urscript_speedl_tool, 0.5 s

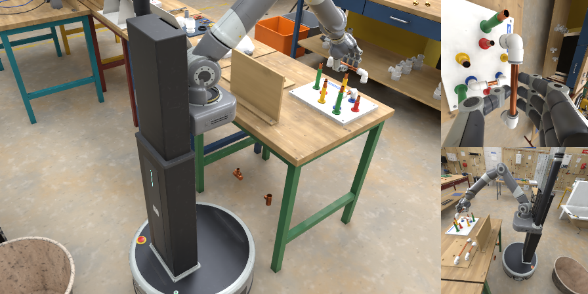R 576 725 1535, 49 80 36, 64 -60 47, 9, tips 0 -18 175, 30 14 178, 0 14 178, -30 15 178. Base. Camera 936, 1 62 79, 100 -2 0

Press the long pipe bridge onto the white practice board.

speedl(in_tool([-0.001, -0.021, 0.028, 0.00, 0.00, 0.00]), a=5)
rq_move(255)
set_thumb([0.000, 0.000, 0.000])
set_index([0.000, 0.000, 0.000])
set_middle([0.000, 0.000, 0.000])
set_ring([0.000, 0.000, 0.000])
set_base([0.000, 0.000, 0.000])
